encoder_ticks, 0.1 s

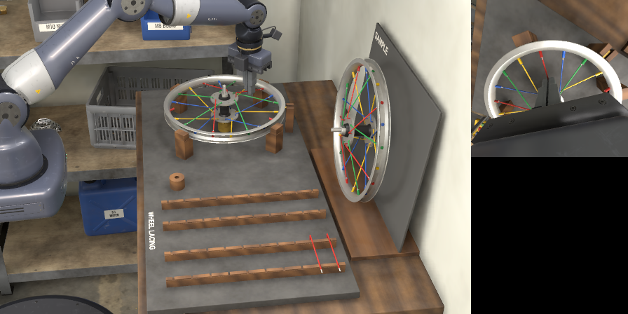R joints -20 64 39 2 75 -22, 664 224 116, 2 5 -100, 66 -75 -2, 1. Torso joints 542. Base. Camera 334 -1432 1036, 14 82 -56, 98 -17 0
1826,2775,2491,2073,2901,1798,1,542,0,0,2048

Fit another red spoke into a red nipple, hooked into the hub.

1827,2767,2510,2075,2880,1795,0,542,0,0,2048
